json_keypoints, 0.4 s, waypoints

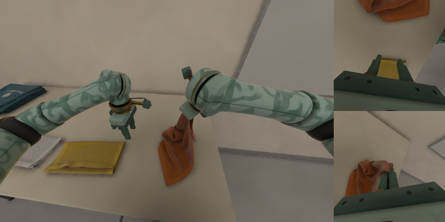R 509 -51 1084, 70 -1 -71, 49 -72 49, 3. L 442 196 983, 0 -1 -100, -100 0 0, 44. Base. Head 7 40. Camera 167 10 1341, 76 9 -64, 12 -99 0
{"right": {"points": [424.3, -49.6, 1168.9, 503.1, -42.5, 1077.9, 514.2, -59.0, 1089.1]}, "left": {"points": [442.4, 196.2, 1103.4, 410.3, 195.6, 983.4, 474.2, 195.5, 983.4]}, "base": [0.0, 0.0, 0.000], "head": [0.122, 0.699]}

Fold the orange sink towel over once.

{"right": {"points": [429.9, -45.3, 1233.4, 514.3, -39.8, 1147.6, 526.1, -51.6, 1161.1]}, "left": {"points": [442.4, 196.2, 1103.5, 410.3, 195.5, 983.5, 474.2, 195.4, 983.4]}, "base": [0.0, -0.2, 0.000], "head": [0.125, 0.699]}
